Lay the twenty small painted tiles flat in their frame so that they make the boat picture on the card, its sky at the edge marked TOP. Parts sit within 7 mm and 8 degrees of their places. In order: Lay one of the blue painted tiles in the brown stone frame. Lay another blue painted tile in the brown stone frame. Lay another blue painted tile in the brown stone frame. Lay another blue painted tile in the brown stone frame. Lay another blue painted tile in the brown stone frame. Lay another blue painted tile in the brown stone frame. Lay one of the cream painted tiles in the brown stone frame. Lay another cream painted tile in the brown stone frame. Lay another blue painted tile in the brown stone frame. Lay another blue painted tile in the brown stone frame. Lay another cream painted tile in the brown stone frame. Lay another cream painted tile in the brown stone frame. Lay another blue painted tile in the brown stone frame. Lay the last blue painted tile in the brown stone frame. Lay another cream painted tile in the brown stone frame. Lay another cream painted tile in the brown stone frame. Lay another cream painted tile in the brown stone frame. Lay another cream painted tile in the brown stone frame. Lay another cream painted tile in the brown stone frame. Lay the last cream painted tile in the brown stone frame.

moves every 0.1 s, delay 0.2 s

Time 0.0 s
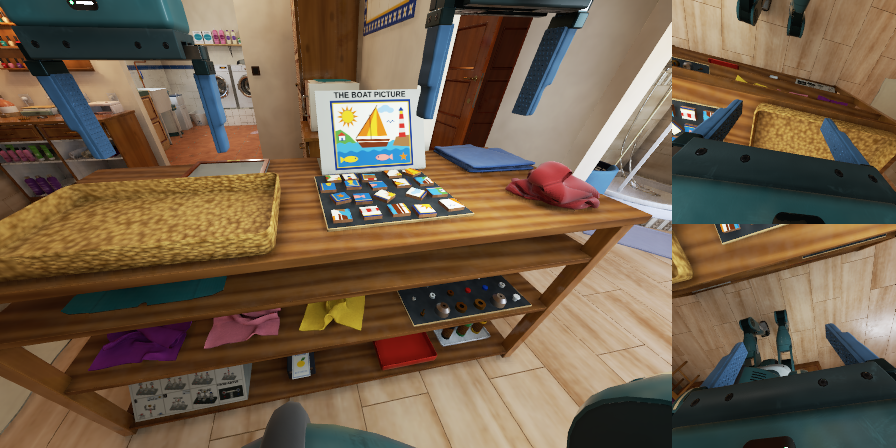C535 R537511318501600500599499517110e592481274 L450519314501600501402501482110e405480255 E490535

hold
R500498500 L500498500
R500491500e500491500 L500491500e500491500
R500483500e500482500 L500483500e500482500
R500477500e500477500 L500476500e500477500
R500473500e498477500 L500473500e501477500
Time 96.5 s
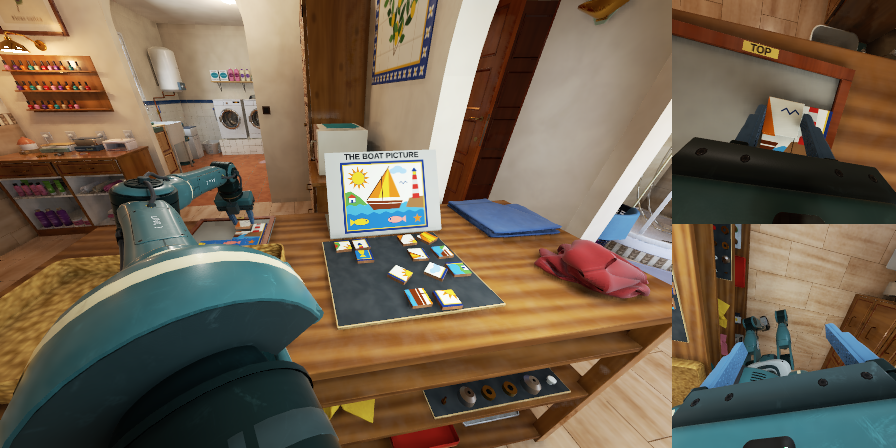C530 R596513227500600499554499416110e576483159 L414600428497594533600500509049e419540336 E557530

L500507499
L500506499
L500504500
L501502500
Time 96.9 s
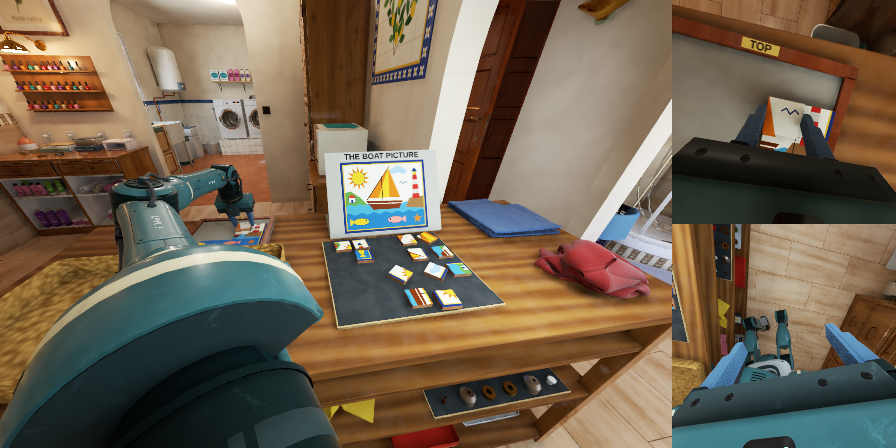C530 R596513227500600499554499416110e576483159 L414603428497594533600500509049e419540336 E557530

L501500499
L501499498
hold
L501500499
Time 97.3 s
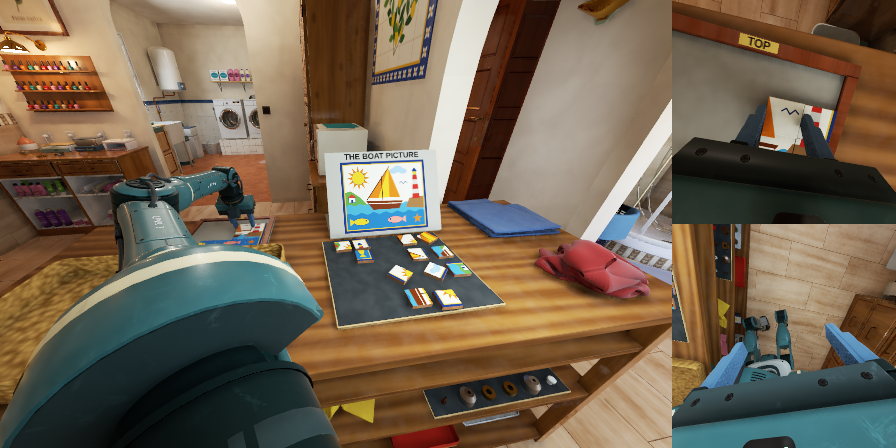C530 R596513227500600499554499416110e576483159 L414604427497594533600500509049e419540335 E557530

hold
L501500499
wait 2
L501500499499500500510
L501500499499500500509
hold
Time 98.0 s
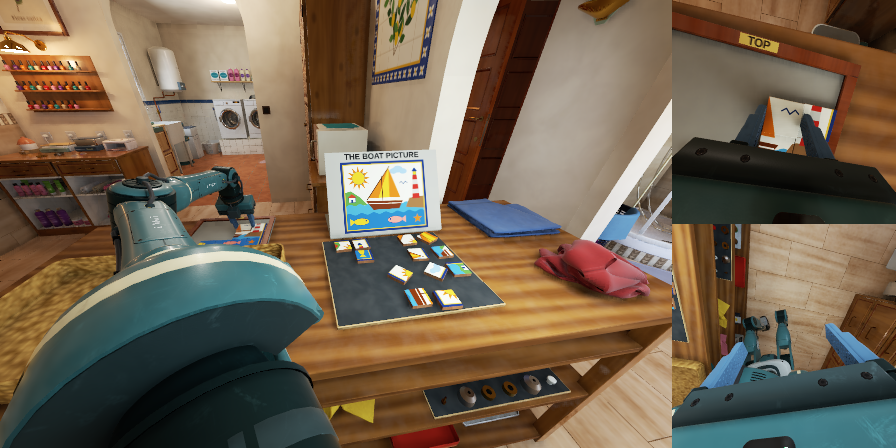C530 R596513227500600499554499416110e576483159 L415603427497594533600500509049e418540335 E557530

hold
L500497500
L500492500
L503484498500502500500
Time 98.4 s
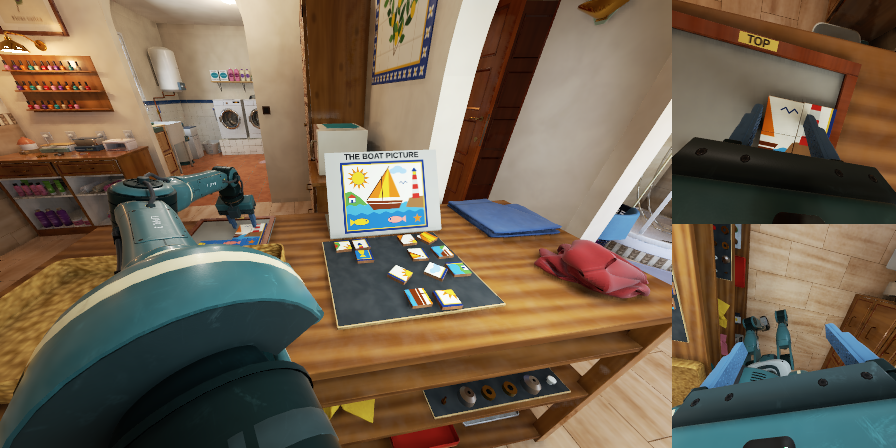C530 R596513227500600499554499416110e576483159 L415603427497595532600500509058e419540335 E557530

L511476493500504500500
L523472486499507500500
L536472479499512500500
L546477473498515500500e487495485
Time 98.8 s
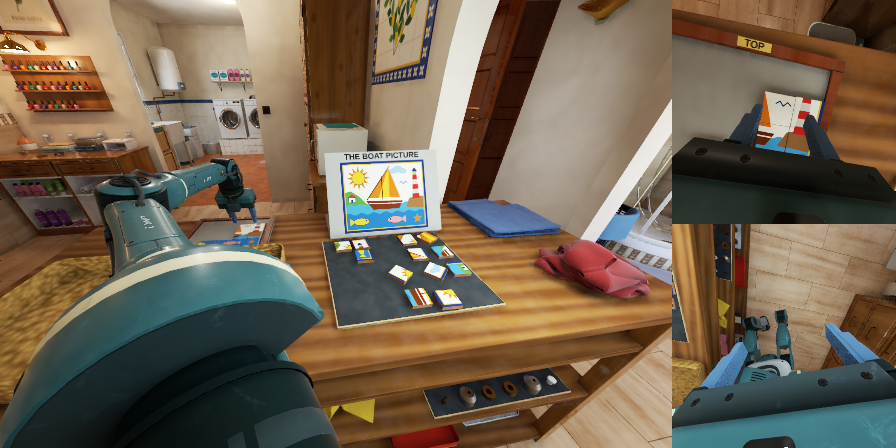C530 R596513227500600499554499416110e576483159 L420594424499595532600500504058e415537332 E557530

L552484469498517500500e489497487
L555491468498518500500e493499492
L555497468497518501500
L556500467497518501500
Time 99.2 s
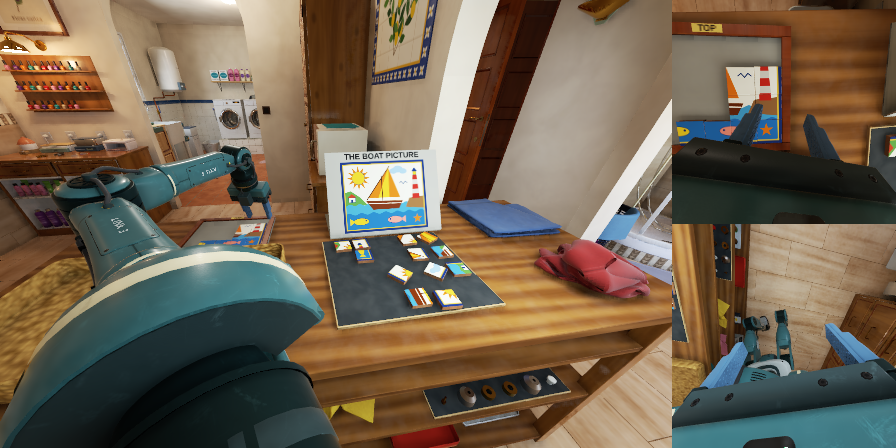C530 R596513227500600499554499416110e576483159 L441587412505595529598501480058e411535326 E557530

L556501467497518500500
L556501467497518500500
L556501467497518501500e508506511
L557501466497519501500
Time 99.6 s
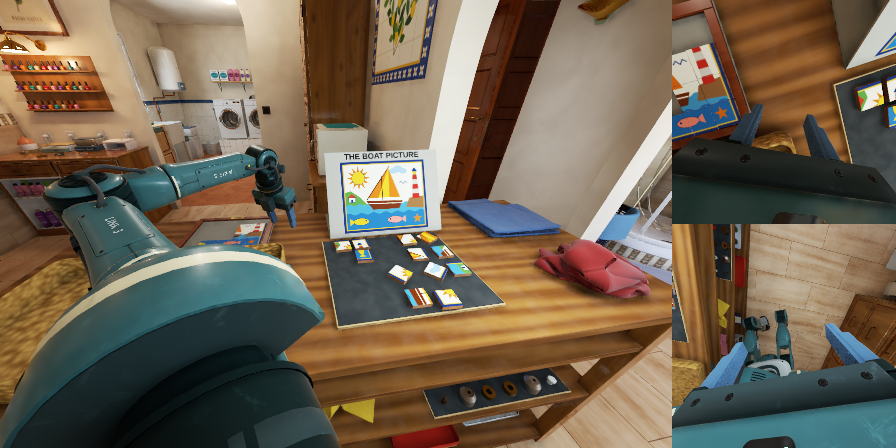C530 R596513227500600499554499416110e576483159 L464587398511597524590501456058e411534327 E557530

L556500467498518501500
L554501467498518501500
L554501467498518501500
L554501467498518501500
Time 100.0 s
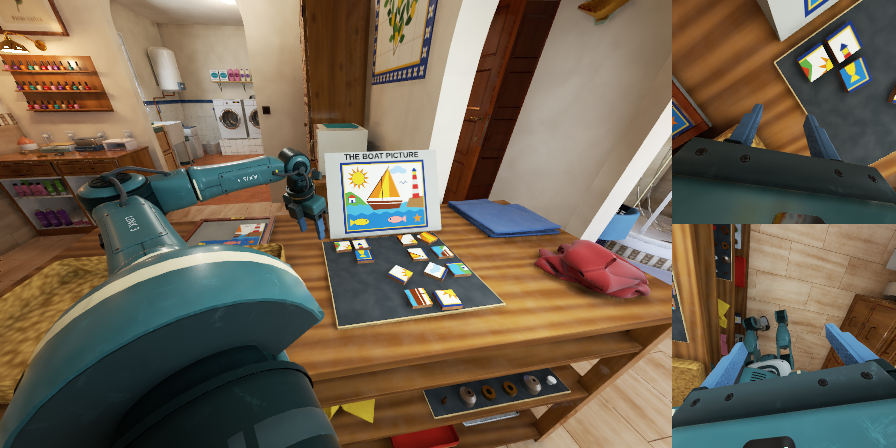C530 R596513227500600499554499416110e576483159 L487587384514597518575501433058e417537334 E557530

L555500467498518501500
L555500467498518502500
L555500467498518502500
L554501468498518501500
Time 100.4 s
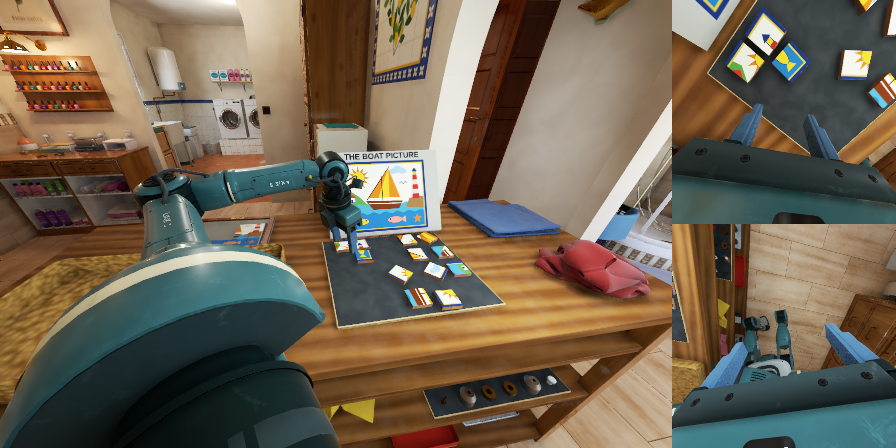C530 R596513227500600499554499416110e576483159 L510587370516598511554501416058e430541344 E557530

L554502467499518501500
L552506468499517502500e552510518
L551513469499517502500
L544519474499514501500
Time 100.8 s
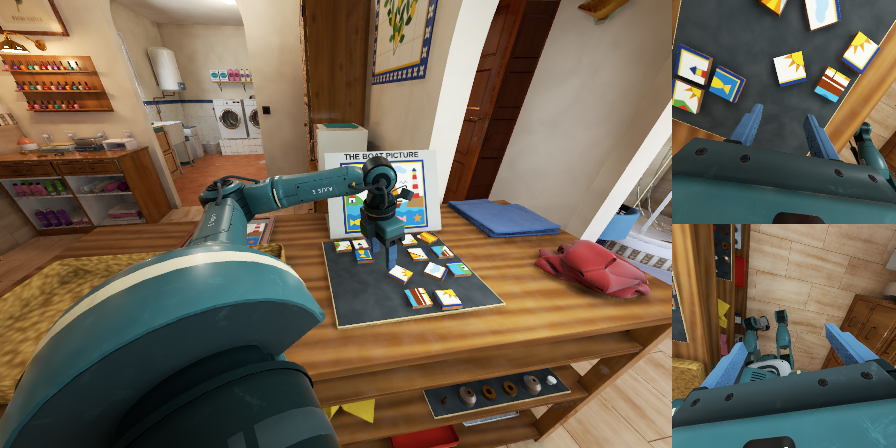C530 R596513227500600499554499416110e576483159 L533588356515599505531500405058e451547353 E557530

L533524479499511501500
L520523488500507501500
L509518494500503500500
L503511498
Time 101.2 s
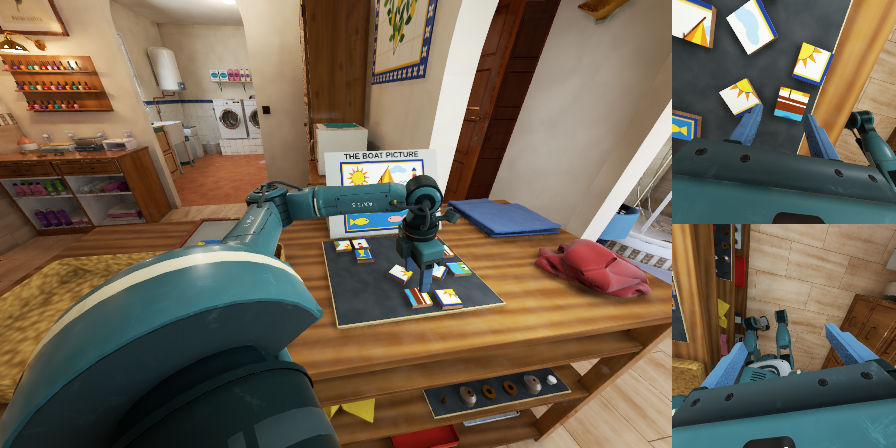C530 R596513227500600499554499416110e576483159 L547596347513599502514500401058e467551356 E557530

L500505500
hold
hold
hold
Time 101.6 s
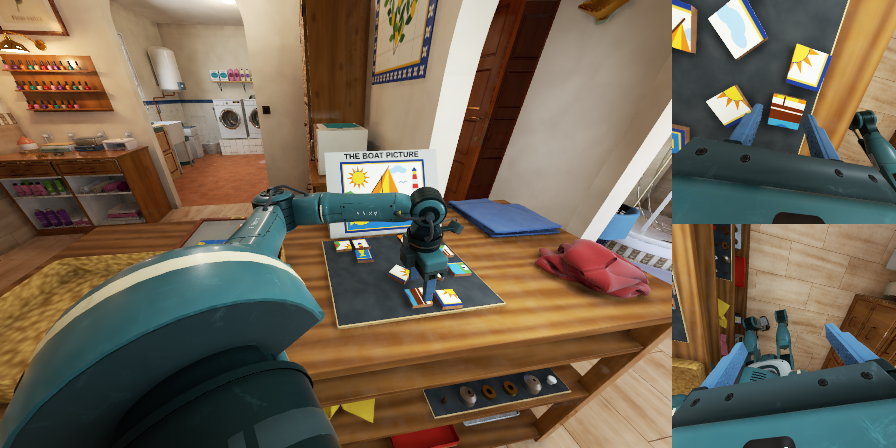C530 R596513227500600499554499416110e576483159 L548599347514599502514500401058e467552355 E557530

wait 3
L500502499
L500505498
L501509497500501500500
L501511496
L500510497
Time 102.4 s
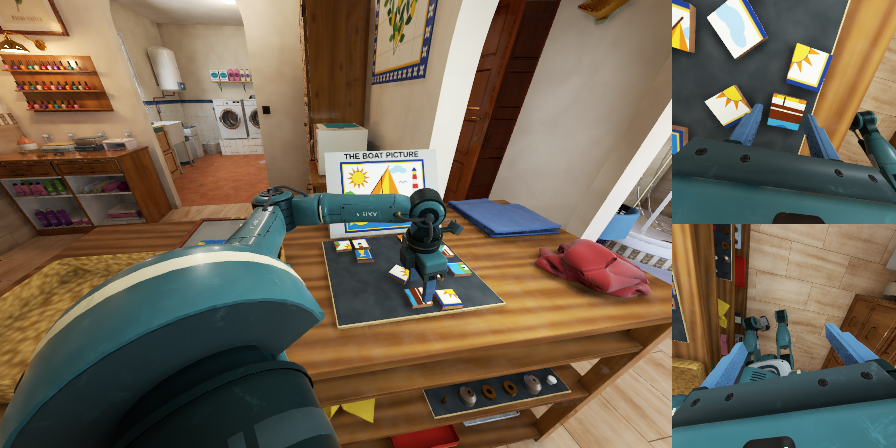C530 R596513227500600499554499416110e576483159 L548601346514599502514500401058e467553355 E557530

L500507499
hold
hold
L500500500500500500487
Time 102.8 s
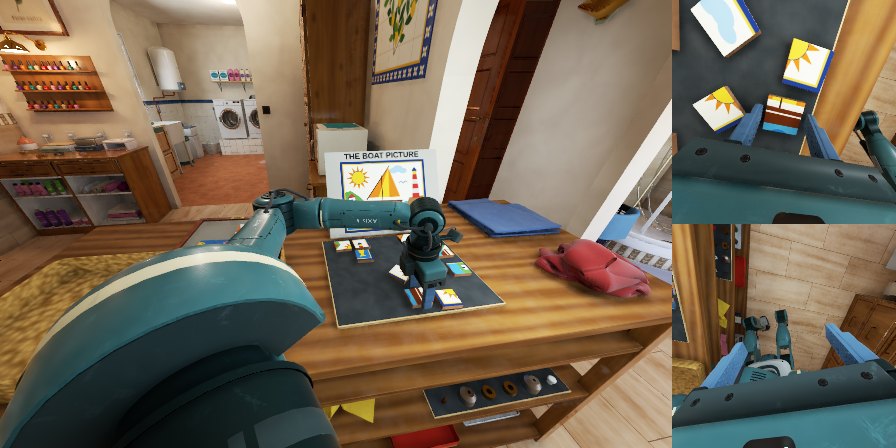C530 R596513227500600499554499416110e576483159 L548604345514599502513500401058e467554355 E557530

hold
hold
hold
hold
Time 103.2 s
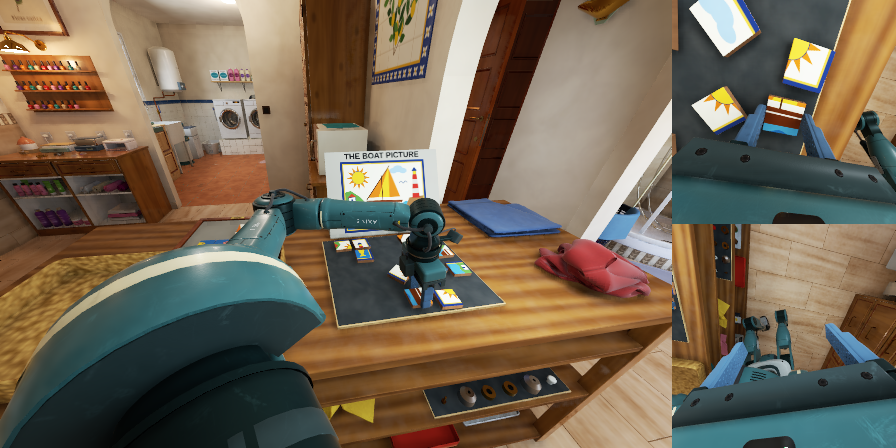C530 R596513227500600499554499416110e576483159 L548605345514599502513500401049e467554355 E557530

L500500500500500500494
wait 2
L500495500
L499488501
L495477503500499500500
L488469505500496500500
L475465512500492500500
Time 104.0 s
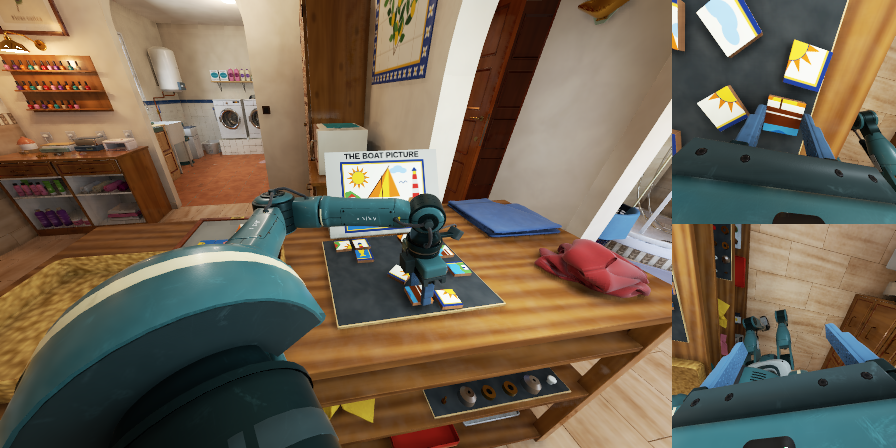C530 R596513227500600499554499416110e576483159 L548600346514599502514500401049e466552355 E557530

L462466518500489500500
L452471523500486500500
L448478524500485500500
L445484525500484501500
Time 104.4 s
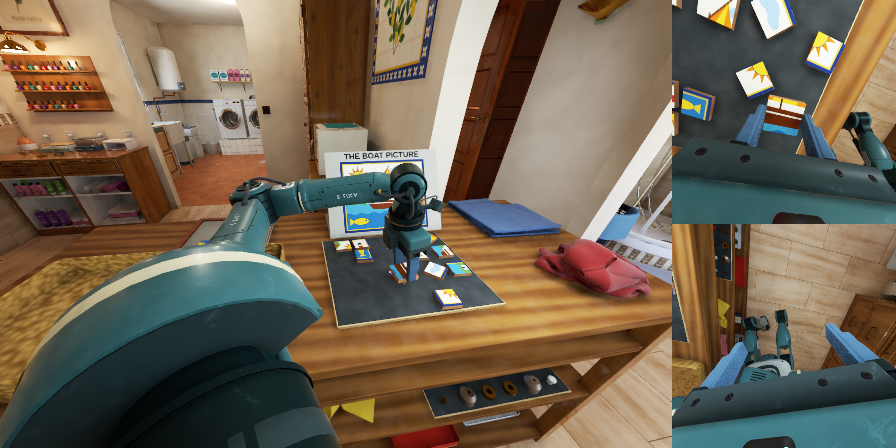C530 R596513227500600499554499416110e576483159 L533586353514599504529500404049e452547354 E557530

L443488526500483501500
L443493527500483501500
L443497527500483500500
L443499527500483500500
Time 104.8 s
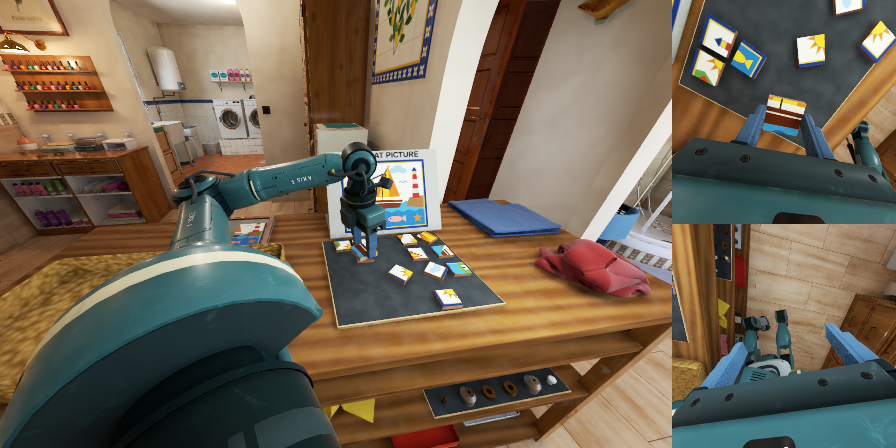C530 R596513227500600499554499416110e576483159 L510581364512599507551500414049e431541345 E557530

L443499526500483501500
L443499527501482501500e470493472
L443500527501483500500e476494474
L443500527500483500500e479496476
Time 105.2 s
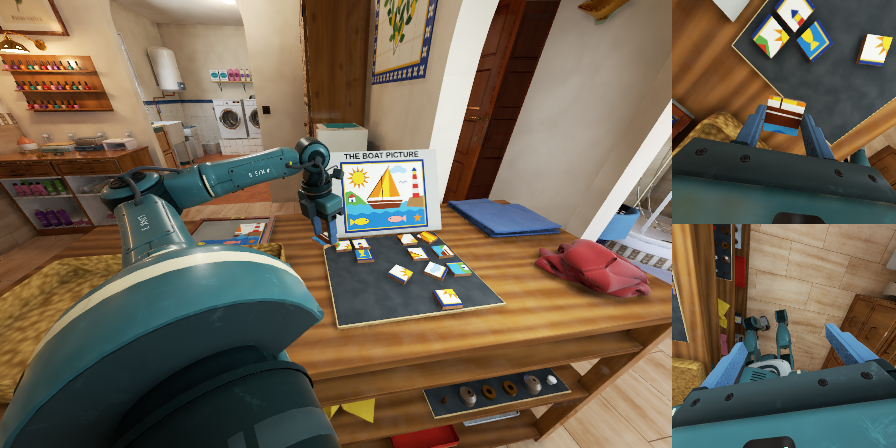C530 R596513227500600499554499416110e576483159 L486581375510599510571500430049e416537333 E557530

L442500527500483500500e484497480
L444499526500483500500
L444500526500483501500
L444500526500483501500
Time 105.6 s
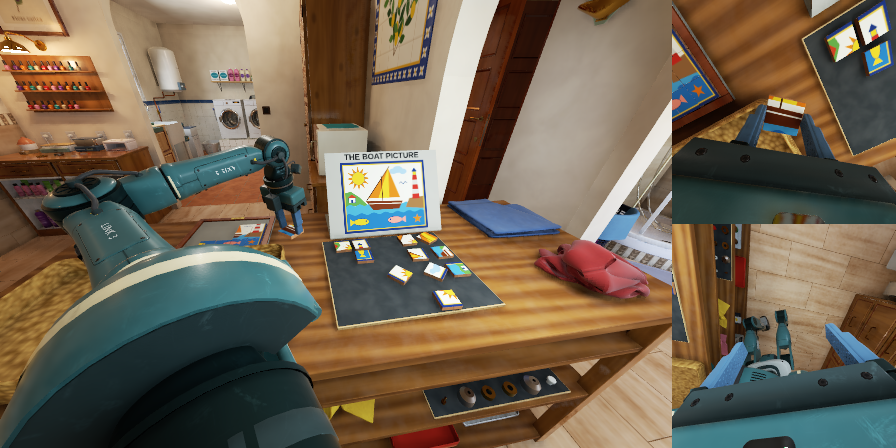C530 R596514227500600499554499416110e576483159 L461581386508599512586499449049e409536324 E557530

L443500527500482500500
L443502526501483500500e499501499
L443505526501483500500e501503502
L445509526500483500500e505503508
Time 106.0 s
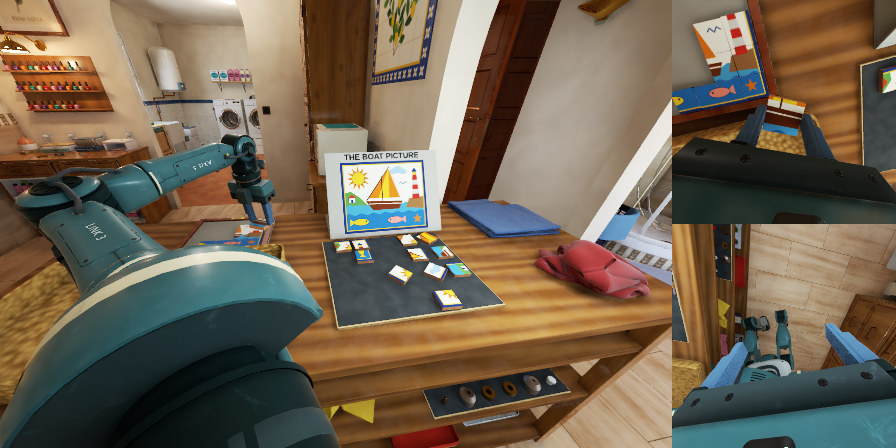C530 R596514227500600499554499416110e576483159 L437581398504599513596499473049e407535321 E557530

L447514526500483501500e509503514
L450521525500485501500e512506517
L454527522501486500500
L466530517501489500500
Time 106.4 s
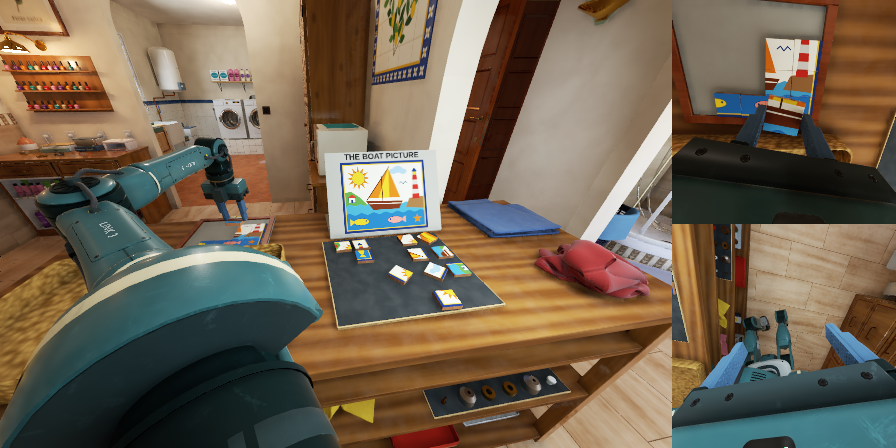C530 R596513227500600499554499416110e576483159 L414587408501599513600500497049e410536326 E557530

L478530512501493501500
L490524507500497501500
L497516503
L500508501
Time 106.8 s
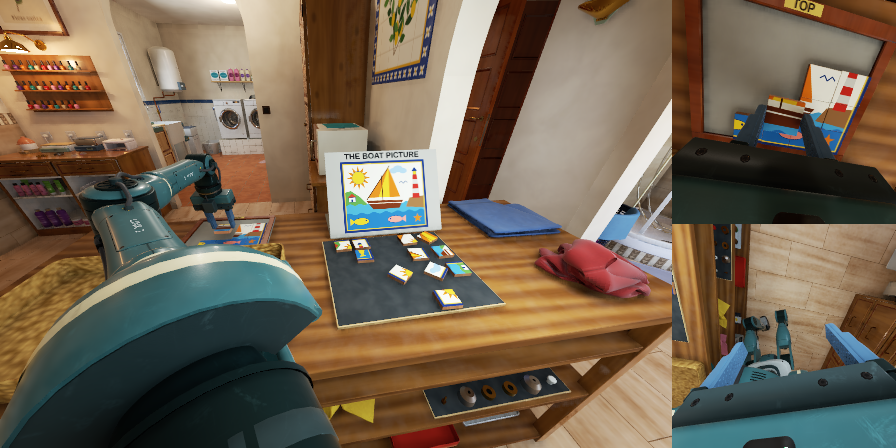C530 R596513227500600499554499416110e576483159 L403598413499599514600500508049e415539332 E557530

hold
hold
hold
hold
hold
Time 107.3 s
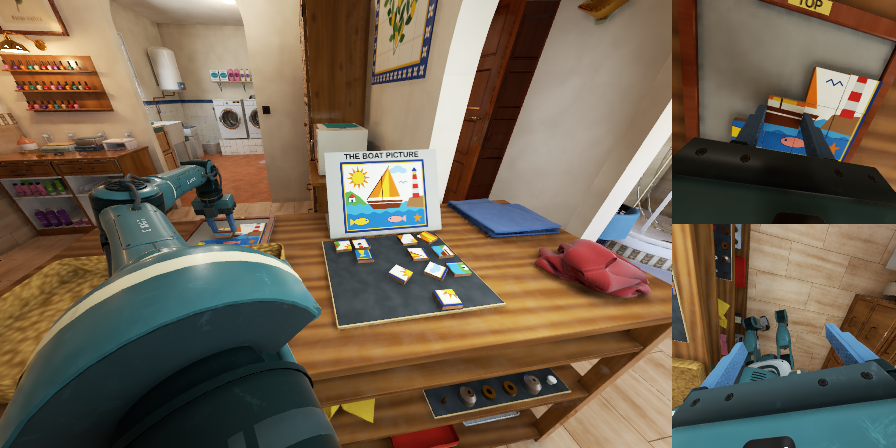C530 R596513227500600499554499416110e576483159 L403600414499599514600500508049e415540332 E557530

hold
L500501500
L501503500500499500500
L501506500
L501507500
L500506500
L500504499
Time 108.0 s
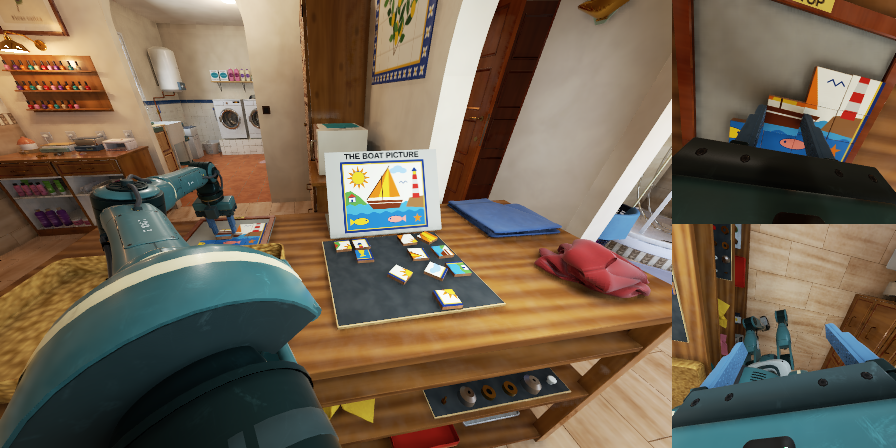C530 R596513227500600499554499416110e576483159 L403603414499599514600500509049e415540332 E557530

L501502499
hold
L501500499
hold
